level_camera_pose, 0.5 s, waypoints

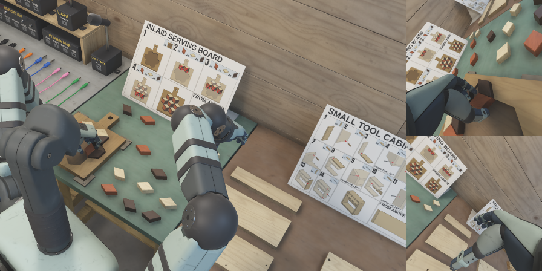R 138 811 712, 0 100 0, 67 0 74, 81, tips 13 -10 103, 18 89 104, 3 90 105, -11 90 102. L -264 1108 928, 1 100 0, -88 1 -48, 24, tips 12 -14 105, 13 -65 105, 5 -36 63, -9 -34 55. Base. Camera 1145, 8 73 68, 99 -10 0
R534703428500600500567500574081t500500500i500500500m500500500r500500500 L434777482501600500412501452024t500500500i500500500m500500500r500500500 B500500500

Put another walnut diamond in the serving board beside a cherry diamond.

R535703428 L454769477501600501412501452024r500500499
